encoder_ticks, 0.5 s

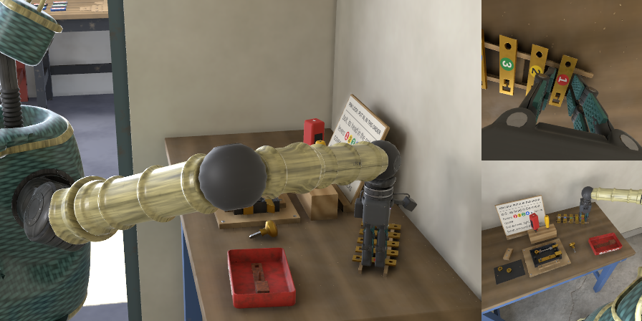R joints 150 61 23 100 -67 -75 67, 687 -540 28, 1 0 -100, -73 -69 -1, 32. Torso joints 464. Base. Camera -382 -1690 852, 49 79 -36, 85 -53 0
3750,2740,2306,3183,1288,1190,2808,32,464,0,0,2048

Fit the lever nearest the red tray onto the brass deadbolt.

3749,2741,2305,3183,1288,1192,2808,17,464,0,0,2048
